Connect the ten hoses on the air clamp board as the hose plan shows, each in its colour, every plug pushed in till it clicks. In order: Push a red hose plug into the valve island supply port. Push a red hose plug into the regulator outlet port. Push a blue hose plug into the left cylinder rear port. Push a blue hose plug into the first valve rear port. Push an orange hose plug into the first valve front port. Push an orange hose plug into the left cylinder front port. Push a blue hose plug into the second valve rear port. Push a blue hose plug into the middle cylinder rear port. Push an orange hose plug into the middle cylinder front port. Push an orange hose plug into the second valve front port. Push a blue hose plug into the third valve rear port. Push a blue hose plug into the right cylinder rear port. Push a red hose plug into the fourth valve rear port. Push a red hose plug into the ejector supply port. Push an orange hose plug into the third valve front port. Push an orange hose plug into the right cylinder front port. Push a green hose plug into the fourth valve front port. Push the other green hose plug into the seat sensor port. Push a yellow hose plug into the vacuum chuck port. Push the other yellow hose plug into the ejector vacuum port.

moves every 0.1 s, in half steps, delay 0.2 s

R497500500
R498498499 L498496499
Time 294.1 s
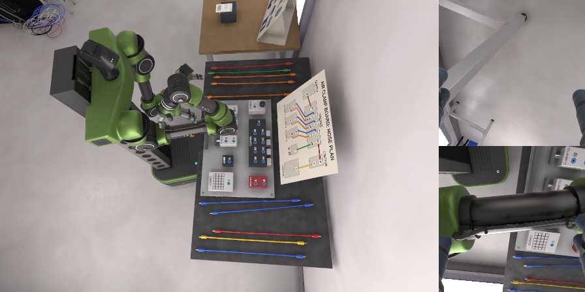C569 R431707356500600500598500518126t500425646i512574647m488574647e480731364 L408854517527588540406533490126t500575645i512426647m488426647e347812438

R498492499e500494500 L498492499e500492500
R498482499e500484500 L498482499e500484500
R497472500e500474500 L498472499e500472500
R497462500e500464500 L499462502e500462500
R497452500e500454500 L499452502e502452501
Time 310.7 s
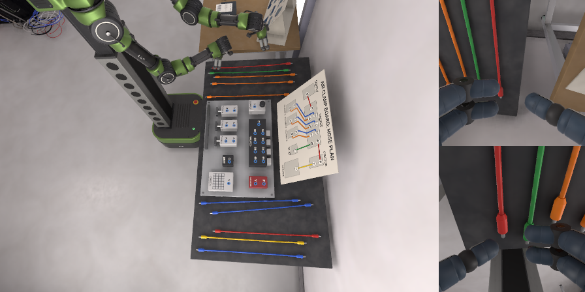C569 R460786494468594492508495400024t500479629i512520631m488520631e401731444 L541767505533594490511507599023t500521630i512480631m488480631e439710521

hold
R498498499
hold
R498500499
R499504502
R498510503
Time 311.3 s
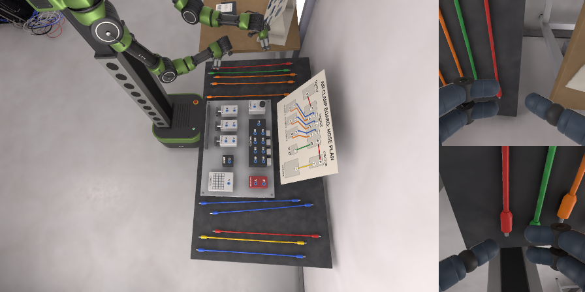C569 R459787494466594492508494401024t500479629i512520631m488520631e401731445 L542767505533594490512506599023t500521630i512480631m488480631e439710521

R499514504
R499516504502500501500
R498518506
R498518506
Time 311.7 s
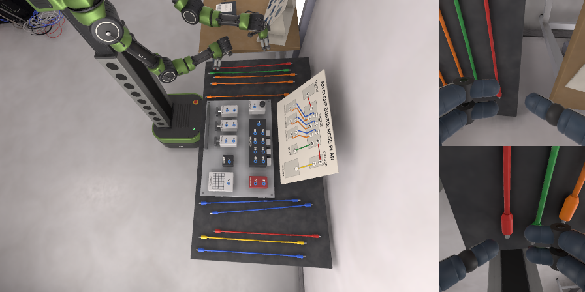C569 R459789495466594492508494401024t500479629i512520631m488520631e401731445 L542767505533594491512506599023t500521630i512480631m488480631e439710521

R498518506
R499520504501502498500
R498520503
R498520503
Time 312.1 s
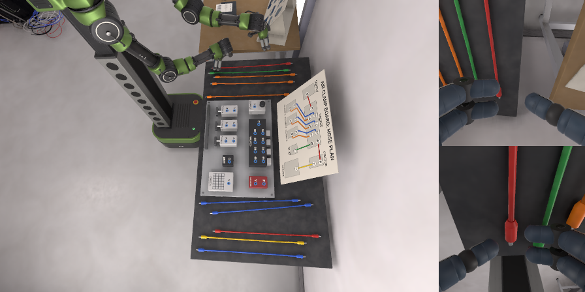C569 R459792496466594492508495400024t500479629i512520631m488520631e402731445 L542767505533594491512506599023t500521630i512480631m488480631e439710521

R498518503
R498516503
R499512502
R499510502
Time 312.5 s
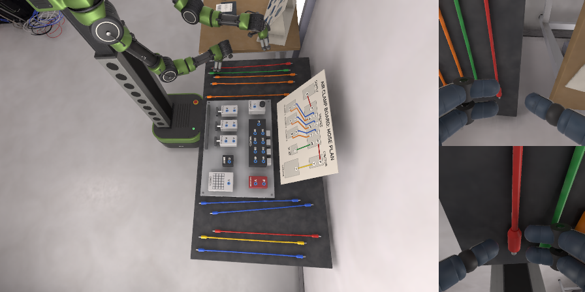C569 R459795496466594493508495400024t500479629i512520631m488520631e402731446 L542767505533594491512506599023t500521630i512480631m488480631e439710521

hold
hold
hold
Rt500503500i500497500m500497500
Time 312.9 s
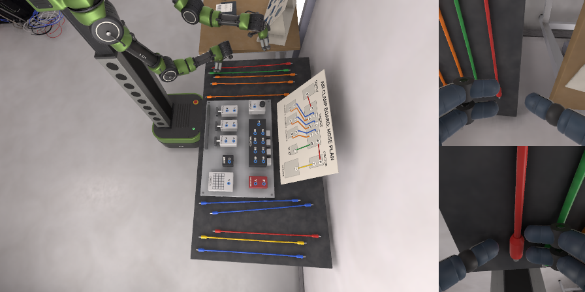C569 R460797496466594493508495400024t500479629i512520630m488520631e402730446 L542767505533594491512506599023t500521630i512480631m488480631e439710521

Rt500505500i500495500m500495500
Rm500495500
Rt500505500i500496501m500495500
Rt500505500i500496501m500495500
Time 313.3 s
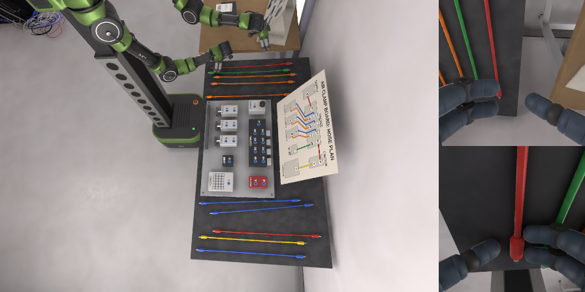C569 R460797496466594493507495400017t500482629i512517630m488517631e402730446 L542767505533594491512506599023t500521630i512480631m488480631e439710521

Rt500505500i500496501m500495500
Rt500505501i500496501m500495500
Rt500499500i500495500m500500499
Rt500499500i500495500m500500499
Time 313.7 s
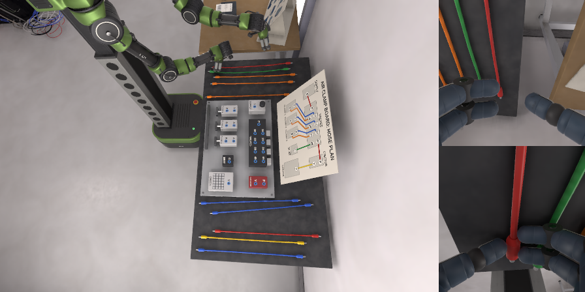C569 R460797496467594493508495400008t500488629i512513630m488512631e402730446 L542767505533594491512506599023t500521630i512480631m488480631e439710521

Rt500505497i500497499m500495498
Rt500512493i500495496m500491496
Rt500516490i500492495m500488494
Rt500514491i500491495
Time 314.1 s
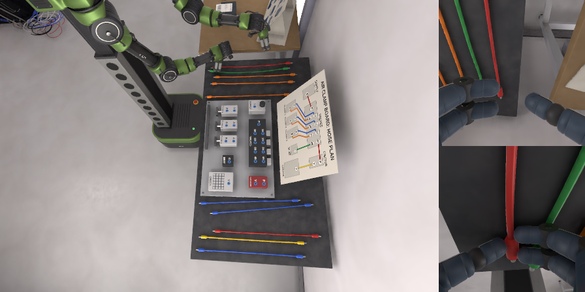C569 R460797496466594493508495400006t500488630i512511630m488512631e402730446 L542767505533594491512506599023t500521630i512480631m488480631e439710521

hold
hold
hold
R484486498
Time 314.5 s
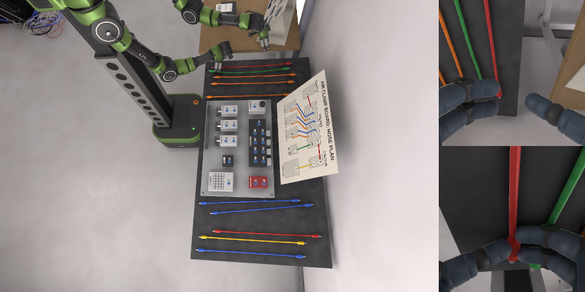C569 R460797497467594493508495400004t500491627i512511630m488512632e402730446 L542767505533594490512506599023t500521630i512480631m488480631e439710521

R468476499500498500500
R433472499500496500500t500509494i500491495m500489493
R403478499t500507496i500493496m500491494 L494500498
R377488499500496500500 L484512488
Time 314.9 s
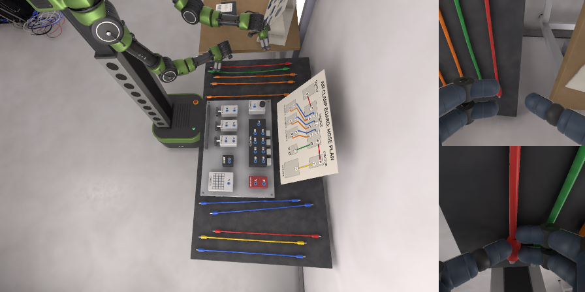C569 R457795496467594493508495400003t500491627i512512630m488512632e399732444 L542767505533594490512506599023t500521630i512480631m488480631e439710521

R368492498500496500500t500508496m500490494 L468528476
R366494498500494500500t500509495i500492495m500489493 L452554461
R366494498500494503500t500510494i500491495m500488493 L442574451
R377494499t500511493i500490494 L442584453
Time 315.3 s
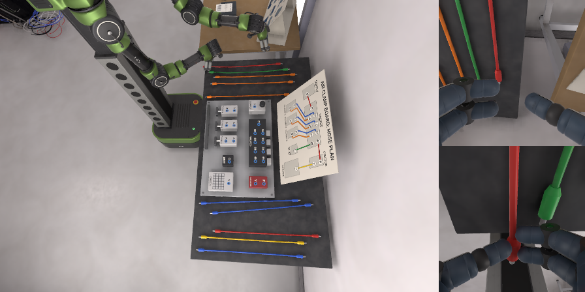C569 R439793496467594492510495401004t500491627i512512631m488512632e383735438 L540770503533594491512506599023t500521630i512480631m488480631e437712520

R394494500500496503500 L452582461
R417494500t500510494i500491495 L463568472
R438496498t500507496i500493496m500490494 L475552481500500500500
R463498499500498500500 L486530489
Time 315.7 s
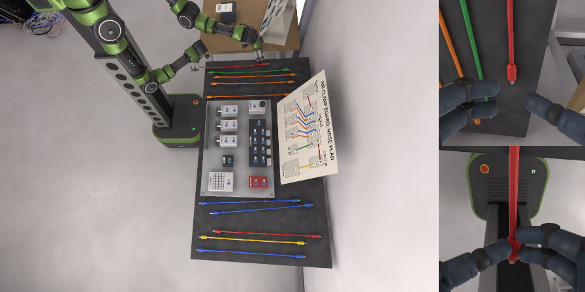C569 R419792496467594491513495401004t500491627i512512630m488512632e371736430 L531784495533594491512505599023t500521630i512480631m488480631e432715518

R480498500
L496504499
hold
hold
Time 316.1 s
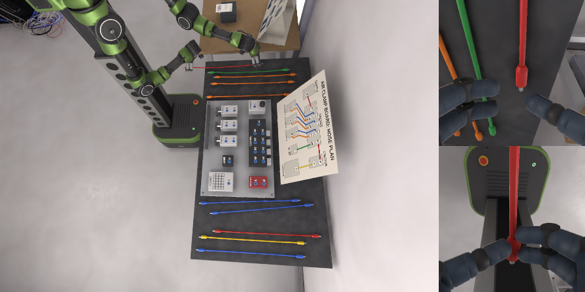C569 R414791496467594491514495401004t500491627i512512631m488512632e369736428 L529788494533594491512505599023t500521630i512480631m488480631e432715517

hold
hold
R499500502
hold
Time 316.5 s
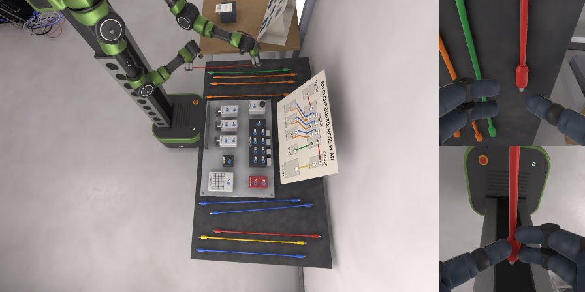C569 R414791496467594491514495401004t500491627i512512631m488512632e369736428 L529788494533594491512505599023t500521630i512480631m488480631e432715517

hold
hold
hold
L498502503
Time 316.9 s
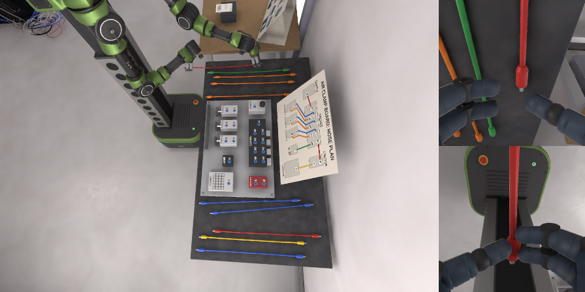C569 R414791496467594491514495401004t500491627i512512631m488512632e369736428 L529788494533594491512505599023t500521630i512480631m488480631e432715517

L496508505
L496518509
L494524511
L494528511
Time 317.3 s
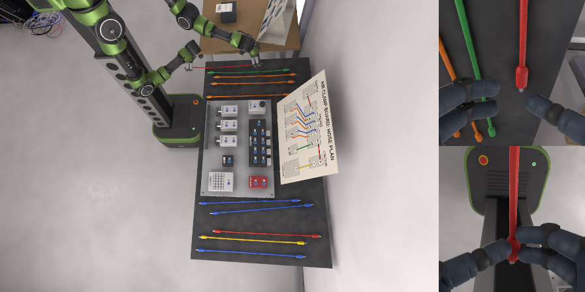C569 R414791496467594491514495401004t500491627i512512631m488512632e369736428 L529789494533594491512505599023t500521630i512480631m488480631e432715517

L494528511
L497526508
L496522505
L499516502
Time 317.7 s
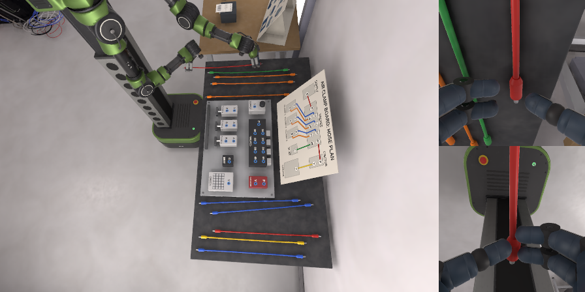C569 R414791496467594491514495401004t500491627i512512631m488512632e369736428 L528794496533594491512505599023t500521630i512480631m488480631e432715518

L497512500
hold
L497504500
hold
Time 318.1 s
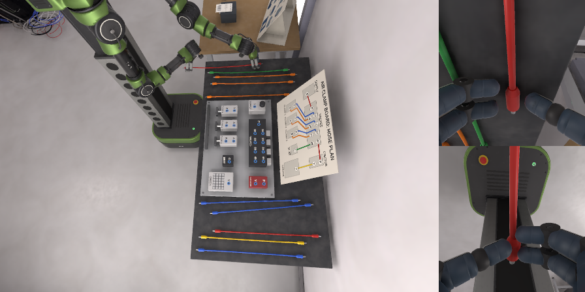C569 R414791496467594491514495401004t500491627i512512631m488512632e369736428 L529796496533594491512505599023t500521630i512480631m488480631e433714517

hold
hold
Lt500496500i500504500m500504500
Lt500495500i500505500m500505500
Lt500495500m500505500
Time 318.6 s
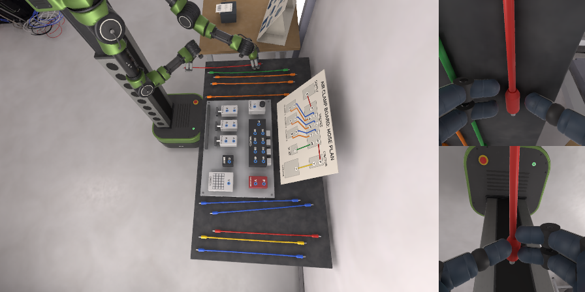C569 R414791496467594491514495401004t500491627i512512631m488512632e369736428 L529797496533594491512505599023t500521630i512480630m488480631e434713517

Lt500495500i500504501m500505500
Lt500495500i500504501m500505500
Lt500495500i500504501m500505500
Lt500495500i500505501m500505500
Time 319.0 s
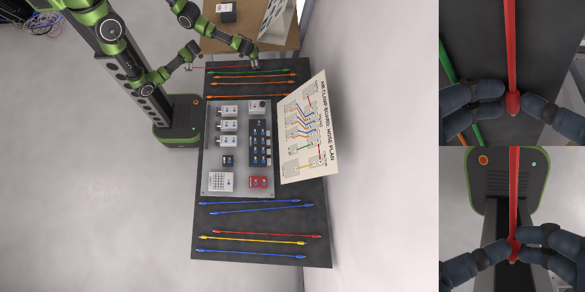C569 R414791496467594491514495401004t500491627i512512631m488512632e369736428 L529797496533594491512505599011t500514630i512486630m488487631e434713517

Lt500499499i500500501m500501499
Lt500494496i500504498m500505497
Lt500489492i500508495m500509494
Lt500485490i500511494m500512493
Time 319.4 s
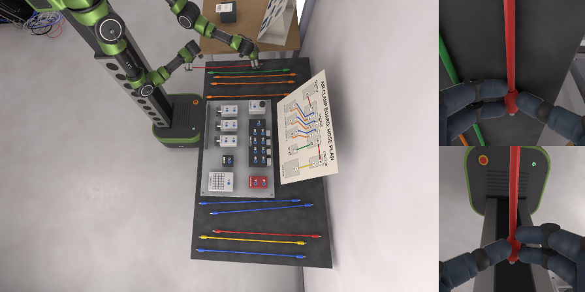C569 R414791496467594491514495401004t500491627i512512631m488512632e369736428 L529796496533594491512506599007t500512630i512488631m488488632e434713517

Lt500487492
hold
hold
R498492493500500497500 L497490500497496500500
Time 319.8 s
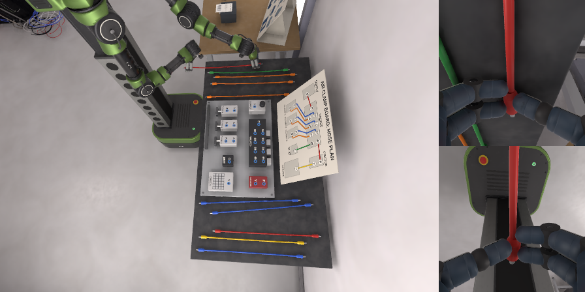C569 R414791496467594491514495401004t500491627i512512631m488512632e369736428 L529797496533594491512506599004t500509627i512488630m488488632e434713517

R498488483500500493500 L497482498493494502500
R497484468501500488500 L496474492482488507500t500490494i500510495m500511493
R496486452502500481500 L495472484473484509500t500492496i500508496m500510495
R497488435502498474500 L493470472459478514500
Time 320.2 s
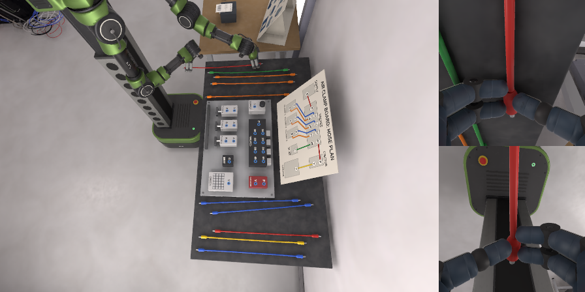C569 R414790494469595491514495401004t500491627i512512631m488512632e367736426 L529795496533594490510508599004t500509627i512488630m488488632e433714518

R498488420501496468500 L491468463449476517500
R498486413501496463500 L491462453441474518500
R500482412502496461500t500508496 L490458447435474519500m500510494
R503476414500494460500t500509494i500492495m500489493 L492452441433474519500t500490494i500509495m500511493
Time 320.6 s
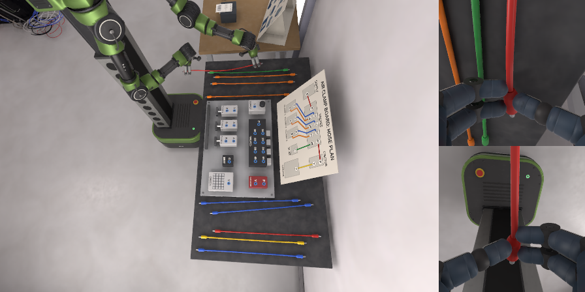C569 R414788482484598492514494401004t500491627i512512631m488512632e355733419 L527790490528591470495533594004t500509628i512488631m488488632e434714521

R505472418500494460500t500510494i500491495m500488493 L493446440433474519500t500489493i500510494m500512492
R509466426498492460500t500511493i500490494m500488492 L496442439431474518500i500511494
R511464430498492460500 L496438439431476518500
R515458438498492460500 L497434442431476518500
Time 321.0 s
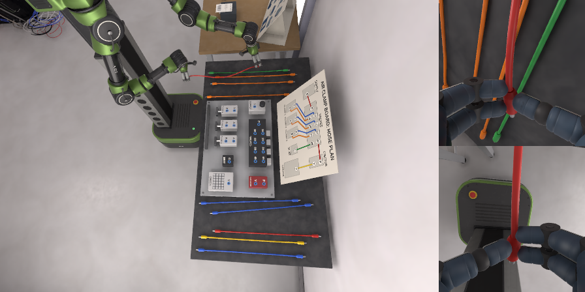C569 R416785470503600493516493402004t500491627i512512631m488512632e340728413 L526784481526580446480559578004t500509628i512488631m488488632e434715524

R517456442498492460500 L497432445431476518500
R520454450498494460500 L499430449433474519500
R526456457498494460500t500508496i500493496m500490494 L499432452433472519500
R532456464499494462500t500507496 L500434457434470520500
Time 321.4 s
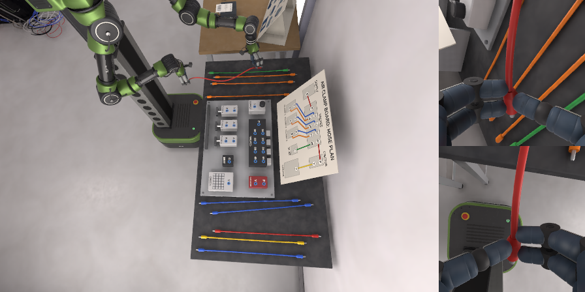C569 R419778459527596493518488402004t500491627i512512630m488512632e327722412 L526772470529555422462582543004t500509628i512488631m488488632e434716528

R539458469499494462500 L501440463437468523500
R545462474502494461500 L499450472439466527500
R551466479504494462500 L498462476443464529500
R559470485504496465500 L496476482446462532500
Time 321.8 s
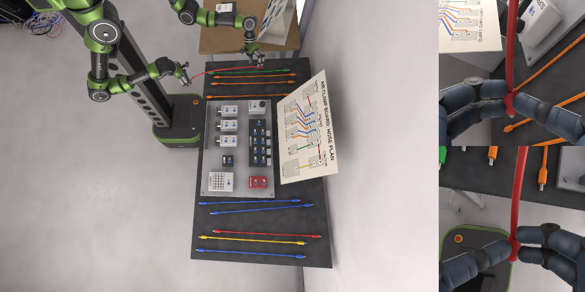C569 R425771454547588495518484403004t500491627i512512631m488512632e319717416 L527761463539530413448585506004t500509628i512488631m488488632e431719530

R564476489505498466500 L495490486451462531500
R562482492505500471500 L494502491460466530500
R553486493505500476500 L494510495471472525500
R535492497504500485500 L494510498481482518500t500490494i500510495m500511493
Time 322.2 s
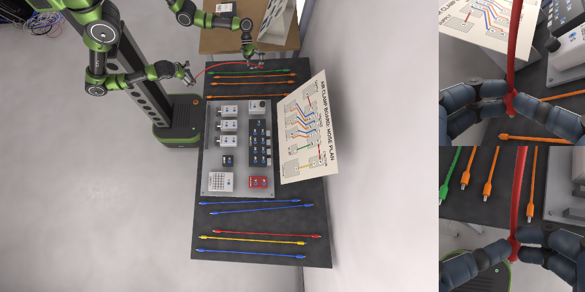C569 R434767452561579498517484403004t500491627i512512631m488512632e318718424 L527758460551515415437574475004t500509628i512488631m488488632e426722531

R518496499 Lt500492496i500508496m500509494
R506498499501500496500
hold
hold
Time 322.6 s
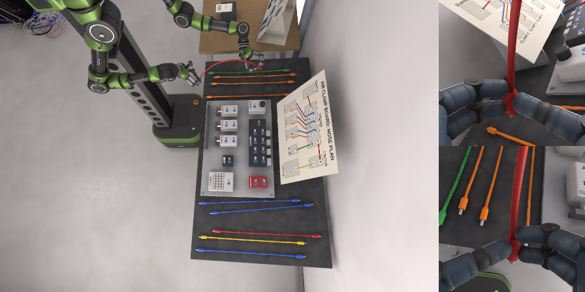C569 R441766451567574499516484403004t500491627i512512631m488512632e320719427 L527760460558512419434564462004t500509628i512488631m488488632e424723531

hold
B501497500
B503488500
B507475500
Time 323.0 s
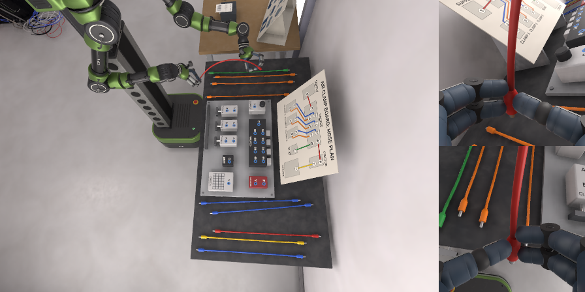C569 R441766451568574499516484403004t500491627i512512631m488512632e320719427 L527760460558512419434564461004t500509628i512488631m488488632e424723531

B511461500
B514451500
B516443500
B518438500
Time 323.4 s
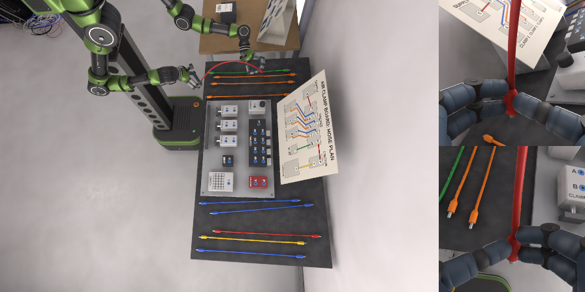C569 R444765438568574499516484403004t500491627i512512631m488512632e323719413 L530760446558511419434564461004t500509628i512488631m488488632e427723517

B518437500
B517440500
B515445500
B514453500
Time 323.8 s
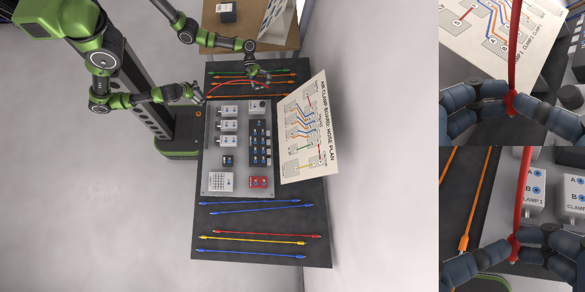C569 R450766414568574499516484403004t500491627i512512631m488512632e329719387 L536760423558512419434564462004t500509628i512488631m488488632e433723491

B511463500
B507476500
hold
hold
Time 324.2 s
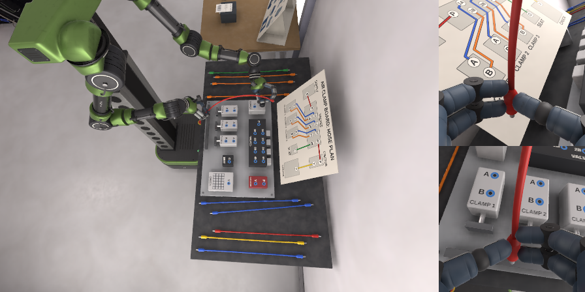C569 R454766394567574500516485402004t500491627i512512631m488512632e333719371 L540760403558512420434564462004t500509628i512488631m488488632e437723475

hold
hold
hold
hold
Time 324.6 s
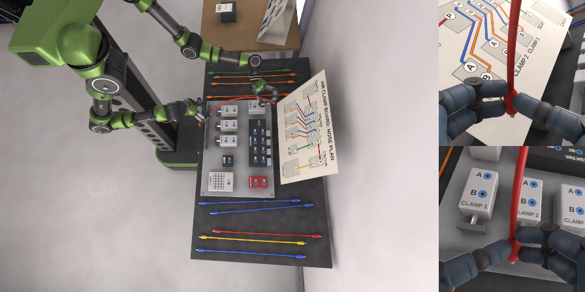C569 R454765396568574499516484403004t500491627i512512631m488512632e333719371 L540760405558511419434564461004t500509628i512488631m488488632e437723475

R500500497
hold
hold
hold
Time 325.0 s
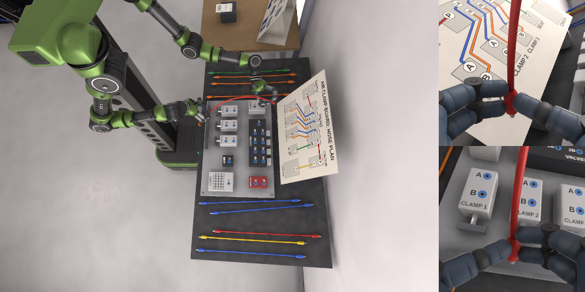C569 R454766394568574499516484403004t500491627i512512631m488512632e333719371 L540760403558512419434564462004t500509628i512488631m488488632e437723475

R514502501501496496500 L503492515496492505500
R533504500502492491500 L509486527494482511500
R560510498504484485500 L513480543490470520500
R579512495506480479500 L510476553485462526500
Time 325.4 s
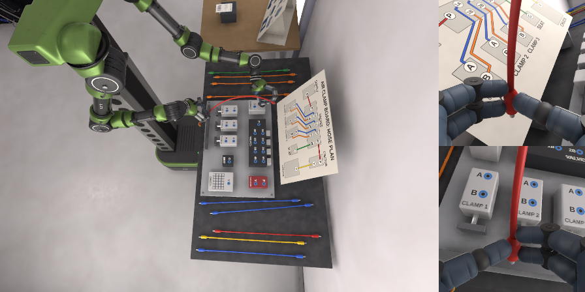C569 R456766395569572501517484403004t500491627i512512631m488512632e335720372 L541759405560512421434562459004t500509628i512488631m488488632e436724475

R604516492508474473500 L500476556481456531500
R624516486511468469500 L487478553477452533500
R640514478512464464500 L473484542475452533500
R646510470514464463500 L461492528473454532500
